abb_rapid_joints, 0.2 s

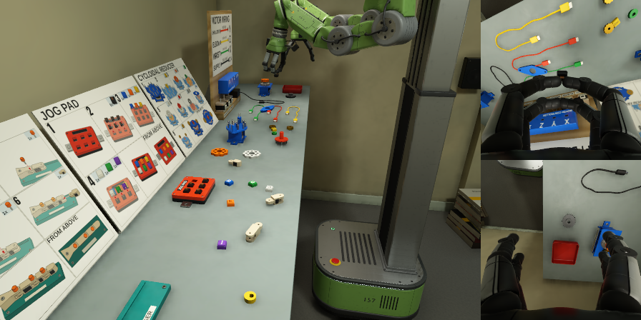R joints 47 -12 84 41 120 148 66, 376 -513 206, 0 0 -100, 99 12 0, 126, tips 18 -74 147, 18 74 147, -18 74 147, -18 -74 147. L joints -39 -7 70 53 47 -134 -23, 465 -94 196, 16 -7 -98, 34 94 -1, 0, tips 18 9 131, 18 -7 131, -18 -6 129, -18 5 130. Torso joints 790. Base. Camera 299 1408 445, 18 -90 -40, -98 -20 -1
T_ROB_R: MoveAbsJ [46.9,-12.2,84.2,40.8,119.6,148.4,65.8], vmax, fine, tool0;
T_ROB_R: g_MoveTo 126.1;
T_ROB_R: Set_thumb [18.4,-73.8,146.7];
T_ROB_R: Set_index [18.4,73.7,146.7];
T_ROB_R: Set_middle [-18.4,73.7,146.7];
T_ROB_R: Set_ring [-18.4,-73.7,146.7];
T_ROB_L: MoveAbsJ [-38.5,-7.0,70.0,52.7,46.6,-133.8,-22.9], vmax, fine, tool0;
T_ROB_L: g_MoveTo 0.3;
T_ROB_L: Set_thumb [18.0,9.2,130.8];
T_ROB_L: Set_index [18.4,-7.1,130.8];
T_ROB_L: Set_middle [-18.4,-6.2,129.4];
T_ROB_L: Set_ring [-18.4,4.6,129.8];
Set_torso [789.5];
Set_base [0.0,0.0,0.0];

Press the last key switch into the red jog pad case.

T_ROB_R: MoveAbsJ [46.9,-12.1,84.5,40.5,119.4,148.6,65.6], vmax, fine, tool0;
T_ROB_R: Set_index [18.4,73.6,146.7];
T_ROB_R: Set_middle [-18.4,73.6,146.7];
T_ROB_L: MoveAbsJ [-30.6,-12.8,74.1,56.3,50.1,-137.9,-25.3], vmax, fine, tool0;
T_ROB_L: g_MoveTo 0.0;
T_ROB_L: Set_thumb [18.1,0.3,124.7];
T_ROB_L: Set_index [18.4,5.8,122.6];
T_ROB_L: Set_middle [-18.4,4.0,123.4];
T_ROB_L: Set_ring [-18.4,-6.3,122.7];
Set_torso [787.5];
Set_base [0.0,0.1,0.0];
